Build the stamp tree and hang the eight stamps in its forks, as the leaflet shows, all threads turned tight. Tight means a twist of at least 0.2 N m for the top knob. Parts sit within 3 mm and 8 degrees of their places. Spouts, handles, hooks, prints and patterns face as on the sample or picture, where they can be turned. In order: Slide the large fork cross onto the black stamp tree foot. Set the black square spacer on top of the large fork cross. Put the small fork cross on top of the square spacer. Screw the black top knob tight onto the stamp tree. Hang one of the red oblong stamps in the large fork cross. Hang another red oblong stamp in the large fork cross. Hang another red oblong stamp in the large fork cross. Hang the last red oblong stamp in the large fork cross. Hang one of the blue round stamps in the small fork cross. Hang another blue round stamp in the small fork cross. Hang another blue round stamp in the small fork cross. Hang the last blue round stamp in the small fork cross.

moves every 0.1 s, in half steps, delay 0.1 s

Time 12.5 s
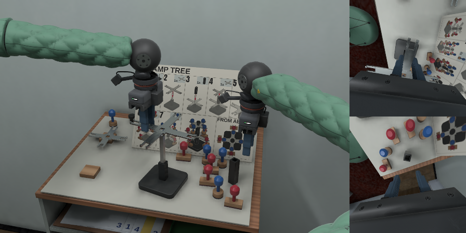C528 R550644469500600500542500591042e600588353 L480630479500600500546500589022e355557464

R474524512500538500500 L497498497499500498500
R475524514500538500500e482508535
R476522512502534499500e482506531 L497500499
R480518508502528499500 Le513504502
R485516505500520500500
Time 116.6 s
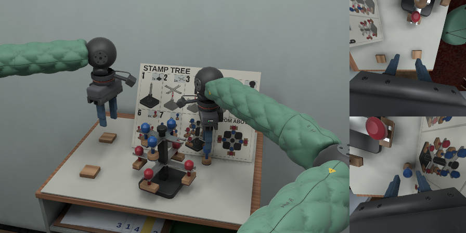C528 R525660500500600500495500600043e577603384 L448633495500600500454501411043e326581463

R501524496
R501514496
hold
hold
R499500498
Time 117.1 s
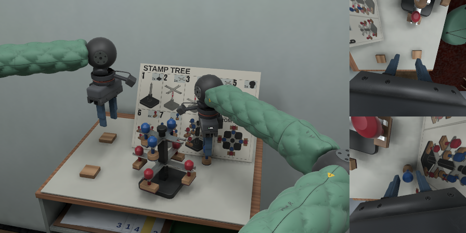C528 R525663499500600500495500600043e578605384 L448633495500600500454501411043e326581463

R499500498500500500460
R499500498500500500460
R501500497500500500465
hold
R501498497
R501484496
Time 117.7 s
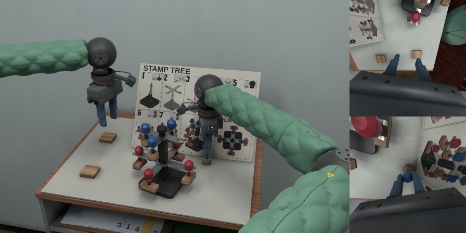C528 R525663500500600500495500600025e577605384 L448633495500600500454501411043e326581463

R501468491
R508450472
R513438448
R514430431
R507430420
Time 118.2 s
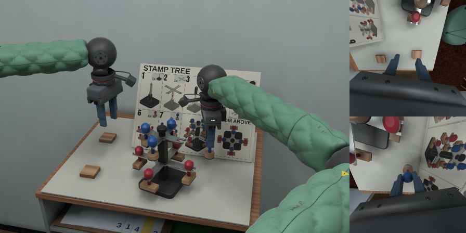C528 R527648488500600501495499600025e584599377 L448633495500600500454501411043e326581463

R500432418
R491430417
R476436417
R459442423
R439460437e498478501
